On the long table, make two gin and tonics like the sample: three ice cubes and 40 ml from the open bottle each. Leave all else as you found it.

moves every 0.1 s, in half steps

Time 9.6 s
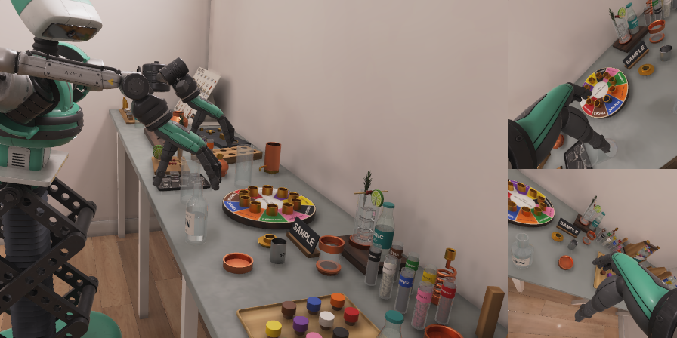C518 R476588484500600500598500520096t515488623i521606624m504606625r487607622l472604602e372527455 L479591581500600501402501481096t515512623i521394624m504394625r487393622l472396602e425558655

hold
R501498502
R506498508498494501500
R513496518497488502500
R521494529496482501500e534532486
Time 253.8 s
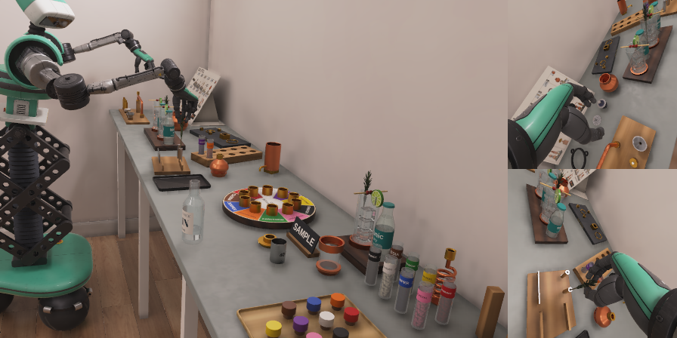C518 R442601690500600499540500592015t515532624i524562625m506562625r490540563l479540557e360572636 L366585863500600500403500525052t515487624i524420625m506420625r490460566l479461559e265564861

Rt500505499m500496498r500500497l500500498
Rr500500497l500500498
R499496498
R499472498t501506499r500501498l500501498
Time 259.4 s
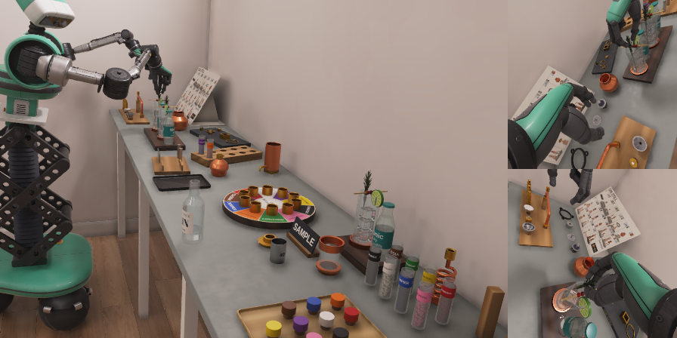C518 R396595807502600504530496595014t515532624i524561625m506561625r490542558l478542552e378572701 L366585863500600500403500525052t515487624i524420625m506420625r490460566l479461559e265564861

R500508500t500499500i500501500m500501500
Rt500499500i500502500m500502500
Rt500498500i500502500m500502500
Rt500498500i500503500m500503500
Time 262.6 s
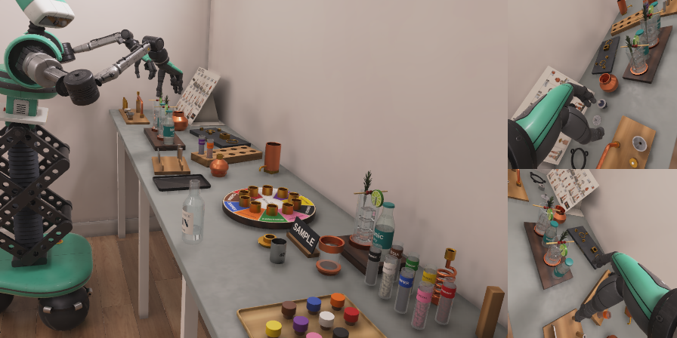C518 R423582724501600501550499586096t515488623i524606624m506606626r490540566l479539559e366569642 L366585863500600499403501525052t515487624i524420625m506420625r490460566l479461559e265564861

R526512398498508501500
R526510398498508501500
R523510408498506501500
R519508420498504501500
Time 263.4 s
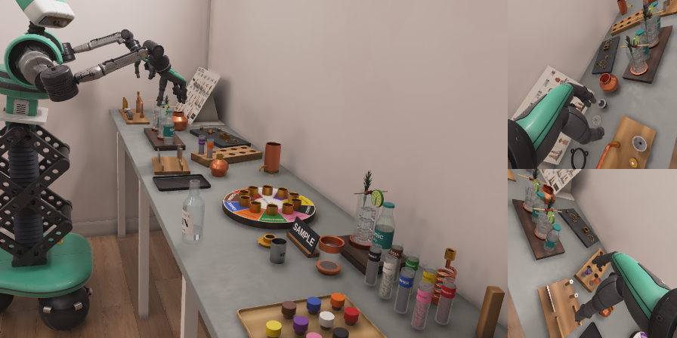C518 R430585695500600500556500583096t515488623i524606624m506606626r490540566l479539559e354564628 L366585863500600500403501525052t515487624i524420625m506420625r490460566l479461559e265564861

hold
hold
hold
hold
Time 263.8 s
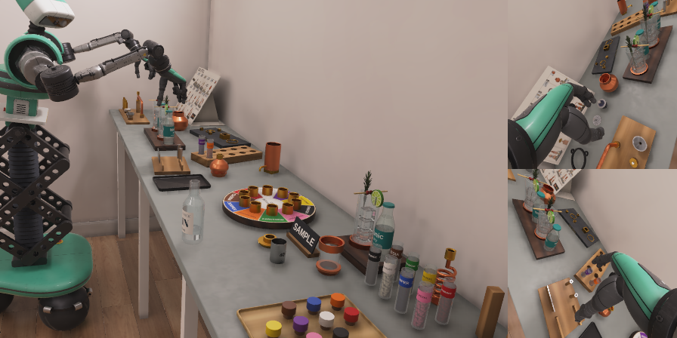C518 R430585695500600500556500583096t515488623i524606624m506606626r490540566l479539559e354564628 L366585863500600500403501525052t515487624i524420625m506420625r490460566l479461559e265564861

R500500500
hold
hold
hold
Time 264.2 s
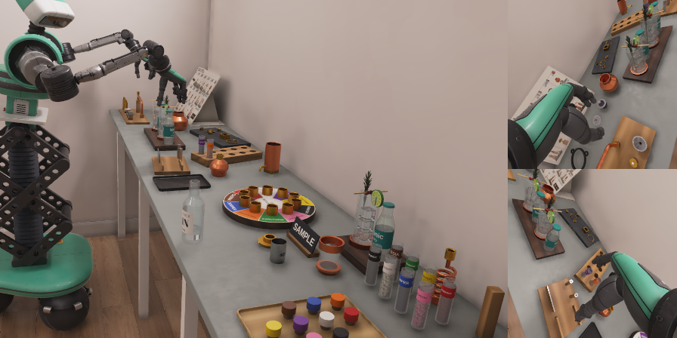C518 R431585695500600500556500583096t515488623i524606624m506606626r490540566l479539559e354564628 L366585863500600500403501525052t515487624i524420625m506420625r490460566l479461559e265564861

hold
hold
hold
hold
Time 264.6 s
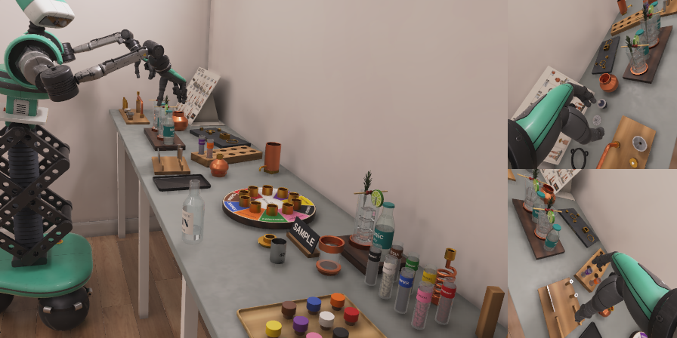C518 R431585695500600500556500583096t515488623i524606624m506606626r490540566l479539559e354564628 L366585863500600500403501525052t515487624i524420625m506420625r490460566l479461559e265564861

hold
hold
hold
hold
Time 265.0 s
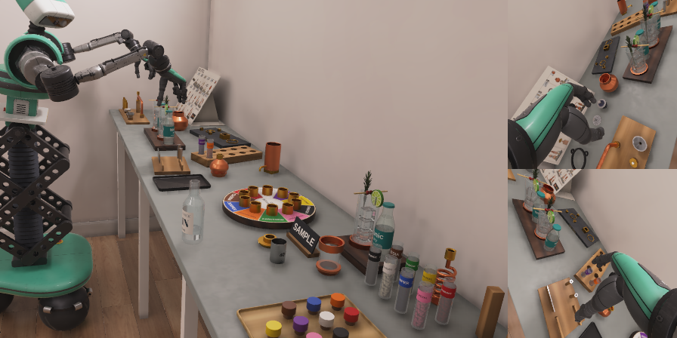C518 R431585695500600500556500583096t515488623i524606624m506606626r490540566l479539559e354564628 L366585863500600500403501525052t515487624i524420625m506420625r490460566l479461559e265564861

done
